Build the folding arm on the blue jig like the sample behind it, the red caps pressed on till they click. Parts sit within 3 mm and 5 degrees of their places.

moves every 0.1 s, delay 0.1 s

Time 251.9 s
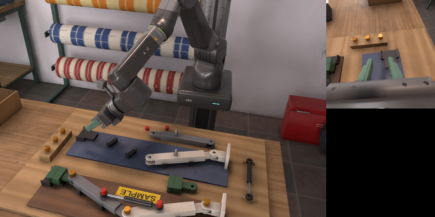C533 R445652456430568520527500596035e522551509

R464503512500502501500
R476502508
R486501505
R495500503
R500499501
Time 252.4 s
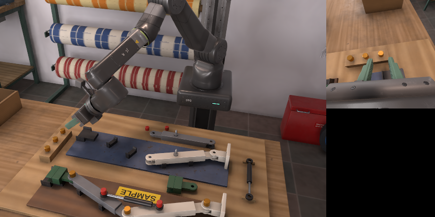C533 R430654460430568522530500595035e512557511

hold
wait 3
R502499500
hold
R502498500
hold
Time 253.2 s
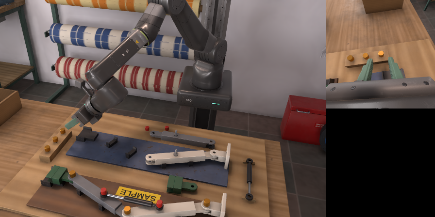C533 R430654460430568522530500595035e512557511

hold
R498503502
R493507504
R487513506
R482517508
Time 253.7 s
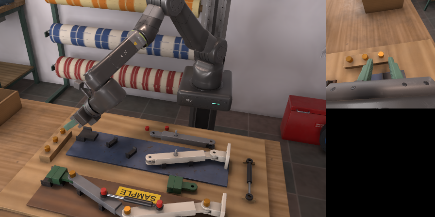C533 R428656461430568522530500595035e511558510

R482518508
R485515507
R490510505
R494506503
hold
